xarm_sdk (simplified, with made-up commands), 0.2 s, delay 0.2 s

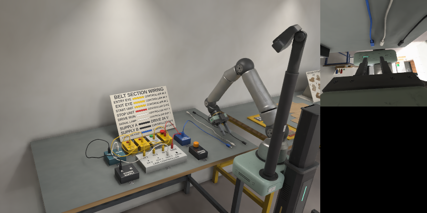R 331 61 83, -79 -1 -62, 2 -100 0, 36. Base. Camera -738 1179 882, 79 -47 -39, -50 -87 3
arm.set_servo_cartesian([331.5, 61.2, 82.6, 179.9, 52.0, 0.9])
arm.set_gripper_position(278)
base.move(0.0, 0.0, 0.0)

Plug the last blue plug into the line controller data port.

arm.set_servo_cartesian([331.4, 61.9, 71.7, 179.8, 51.9, 0.9])
base.move(0.0, 0.2, 0.0)
